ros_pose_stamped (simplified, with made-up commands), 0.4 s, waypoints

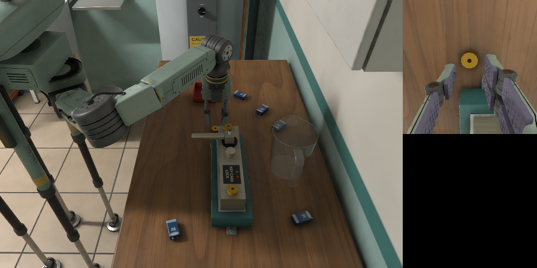R 688 21 59, 0 0 -100, 100 8 0, 36. Base. Camera 730 -742 702, -9 73 -68, 99 10 -2
pose: {position: {x: 0.6881, y: 0.0205, z: 0.0592}, orientation: {x: -0.677, y: -0.736, z: -0.001, w: 0.000}}
gripper: {position: 0.0359}
base: {forward: 0.0000, left: 0.0000, turn_left: 0.000}

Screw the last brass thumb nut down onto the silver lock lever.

pose: {position: {x: 0.6879, y: 0.0230, z: 0.0245}, orientation: {x: -0.675, y: -0.738, z: -0.001, w: 0.001}}
base: {forward: 0.0000, left: 0.0001, turn_left: 0.000}
